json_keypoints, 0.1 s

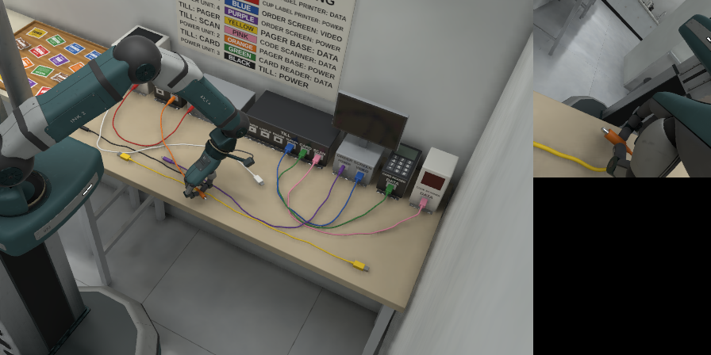R 301 349 871, -9 4 -99, -43 -90 0, 0, tips 18 36 106, 19 56 108, 7 44 63. Base. Camera 849 -484 2039, -26 62 -74, 89 45 6
{"arm": {"points": [312.5, 343.7, 990.7, 305.8, 357.9, 871.3, 297.1, 339.9, 871.4], "thumb": [17.6, 35.7, 105.8], "index": [19.1, 55.7, 108.2], "middle": [6.6, 44.2, 63.3]}, "base": [0.0, 0.0, 0.000]}

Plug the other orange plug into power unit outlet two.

{"arm": {"points": [312.8, 343.9, 990.6, 305.9, 357.9, 871.2, 297.2, 339.9, 871.3], "thumb": [20.3, 54.8, 94.3], "index": [22.6, 37.0, 94.5], "middle": [6.6, 44.2, 63.2]}}
